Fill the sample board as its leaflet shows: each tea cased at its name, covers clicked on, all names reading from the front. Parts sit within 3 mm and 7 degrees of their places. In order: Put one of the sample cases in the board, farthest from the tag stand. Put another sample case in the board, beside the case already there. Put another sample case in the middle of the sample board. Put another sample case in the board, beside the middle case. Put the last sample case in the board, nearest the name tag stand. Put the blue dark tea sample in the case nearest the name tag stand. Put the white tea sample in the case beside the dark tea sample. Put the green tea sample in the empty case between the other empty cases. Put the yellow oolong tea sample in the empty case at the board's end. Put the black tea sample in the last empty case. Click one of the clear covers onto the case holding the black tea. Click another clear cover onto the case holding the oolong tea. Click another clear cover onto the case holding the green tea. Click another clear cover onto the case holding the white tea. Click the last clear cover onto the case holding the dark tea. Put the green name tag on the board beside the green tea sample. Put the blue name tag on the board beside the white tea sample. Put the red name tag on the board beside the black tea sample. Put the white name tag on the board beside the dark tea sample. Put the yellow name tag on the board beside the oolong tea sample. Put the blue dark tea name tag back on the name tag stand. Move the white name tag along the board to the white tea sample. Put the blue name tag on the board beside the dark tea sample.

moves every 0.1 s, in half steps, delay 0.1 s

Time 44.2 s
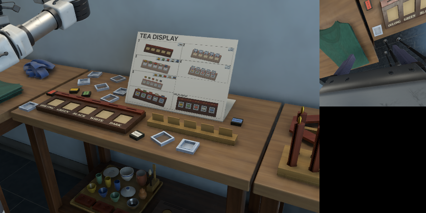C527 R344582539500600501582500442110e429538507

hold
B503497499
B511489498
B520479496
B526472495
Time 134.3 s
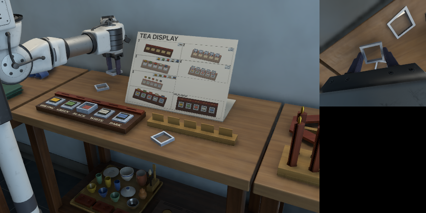C527 R436630601501600502570501429057e453568512

R437480425499490501500
R434490422499490501500
R433496420499488501500
R433502420499488501500e524496473
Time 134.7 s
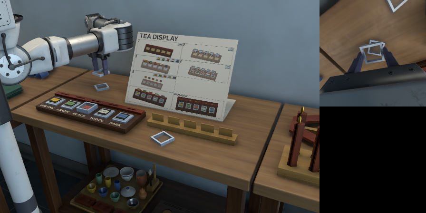C527 R423626584501600502575501434057e463564503

R434502422499490501500
R434502422499490501500
R431500422499490501500
R431500422497490500500e507502490
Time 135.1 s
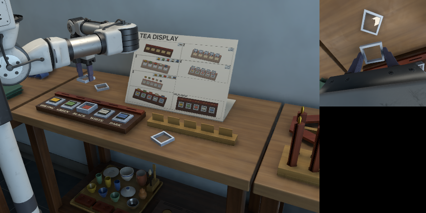C527 R409627568500600502581501441057e467564497

R434502422497490500500e503496497
R434504422499490501500e500498500
R434508422499490501500e496508504
R438506429499490501500e496502507
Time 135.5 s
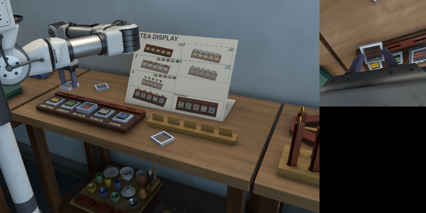C527 R395627551500600501585500447057e468564496

R445514436499490501500e493506510
R462516453500492500500e490512510
R478516474500494500500
R489514489
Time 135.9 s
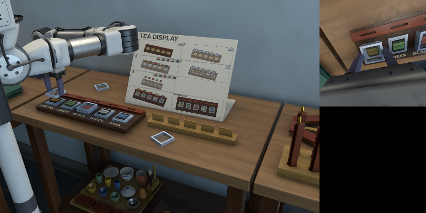C527 R386629539500600501588500452057e467565498

hold
R500500500
R500500500
hold
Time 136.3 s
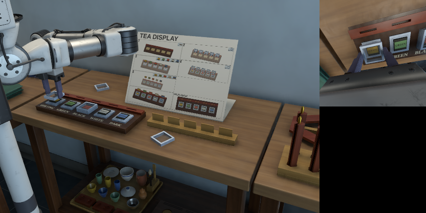C527 R384631538500600501588500453057e466567498

R500506500
R501514501
R501518501500498500500
R500516500
